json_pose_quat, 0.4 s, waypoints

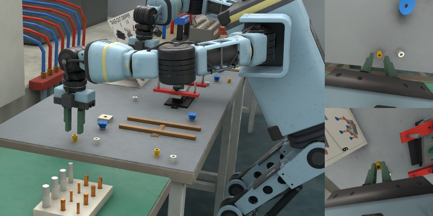R 518 -53 100, 1 1 -100, -99 17 -1, 14. L 552 490 42, 1 0 -100, -99 11 -1, 30. Base. Camera -25 1723 581, 23 -92 -32, -96 -27 6
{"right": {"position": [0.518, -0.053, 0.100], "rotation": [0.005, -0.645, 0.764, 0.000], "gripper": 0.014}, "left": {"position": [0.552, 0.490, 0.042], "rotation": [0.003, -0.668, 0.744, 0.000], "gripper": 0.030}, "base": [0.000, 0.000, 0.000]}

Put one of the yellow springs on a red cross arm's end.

{"right": {"position": [0.428, -0.104, 0.134], "rotation": [0.001, -0.645, 0.764, 0.003], "gripper": 0.008}}
